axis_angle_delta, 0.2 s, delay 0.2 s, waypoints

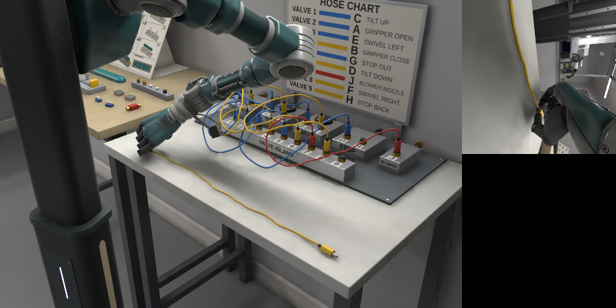R 285 91 7, 8 69 -72, -99 11 -1, 1, tips 18 35 106, 19 59 107, 6 43 65, -10 41 58, -21 40 53. Base. Camera -656 -643 600, 79 39 -46, 43 -90 -2

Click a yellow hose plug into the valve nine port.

position: -0.5 -1.3 9.0; rotation: 0.01 0.01 -1.00 6.7; gripper: 0.0; thumb: 0.0 0.7 -0.4; index: 0.1 -0.6 -0.3; middle: 0.0 0.1 -0.2; ring: -0.1 0.1 -0.2; little: 0.0 0.0 0.0
